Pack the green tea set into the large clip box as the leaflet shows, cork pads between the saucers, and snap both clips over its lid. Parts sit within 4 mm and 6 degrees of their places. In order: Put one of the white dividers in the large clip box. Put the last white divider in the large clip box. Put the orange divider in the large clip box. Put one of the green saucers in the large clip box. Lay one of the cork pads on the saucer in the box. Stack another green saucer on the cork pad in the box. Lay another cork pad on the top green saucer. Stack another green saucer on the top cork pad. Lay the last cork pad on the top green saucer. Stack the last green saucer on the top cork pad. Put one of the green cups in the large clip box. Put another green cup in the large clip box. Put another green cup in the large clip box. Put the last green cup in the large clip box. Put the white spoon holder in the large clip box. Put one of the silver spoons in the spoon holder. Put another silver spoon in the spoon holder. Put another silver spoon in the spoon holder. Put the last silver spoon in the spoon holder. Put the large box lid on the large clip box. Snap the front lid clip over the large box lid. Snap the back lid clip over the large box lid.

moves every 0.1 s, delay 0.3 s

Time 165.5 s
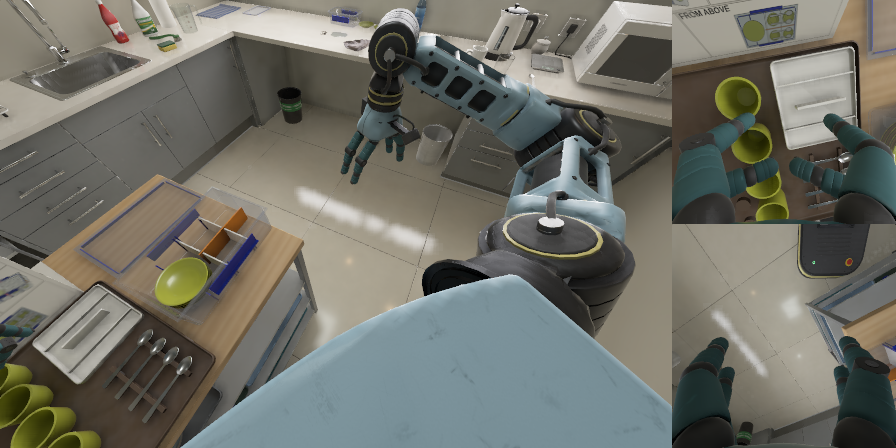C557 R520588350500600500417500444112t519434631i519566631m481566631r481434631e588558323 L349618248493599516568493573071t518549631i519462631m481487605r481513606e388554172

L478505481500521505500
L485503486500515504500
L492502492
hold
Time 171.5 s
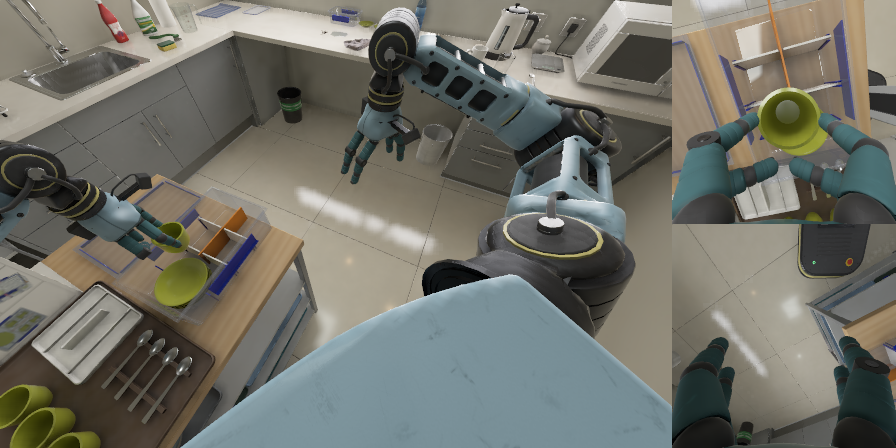C557 R521588349500600500417500444112t519434631i519566631m481566631r481434631e588557323 L410605312512599510573498431058t519542631i519468632m481487605r481513606e389564232

L541500539504519499500
L529500528503513499500
L516499515502507499500
hold
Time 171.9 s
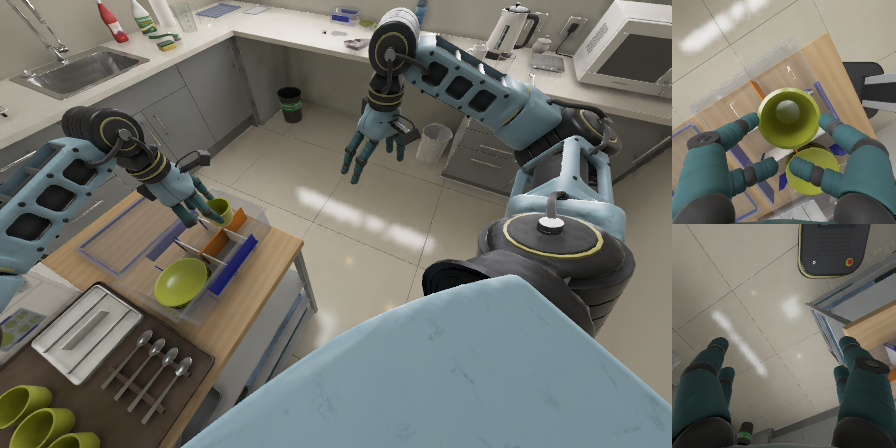C557 R521588349500600500417500444112t519434631i519566631m481566631r481434631e588557323 L428605330517598509550499413058t519542631i519468632m481487605r481513606e403562250

hold
L499500499501500500500
hold
hold
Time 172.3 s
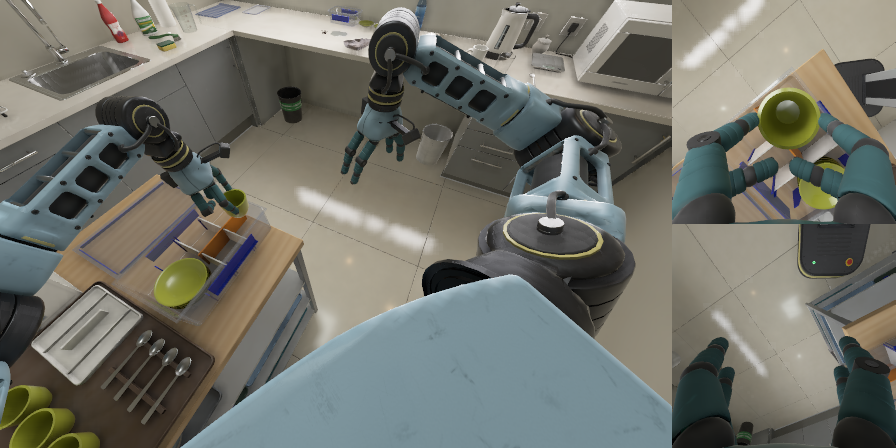C557 R520588349500600500417500444112t519434631i519566631m481566631r481434631e588557323 L432605334519598509545499410058t519542631i519468632m481487605r481513606e407561254

hold
hold
L498499497
hold
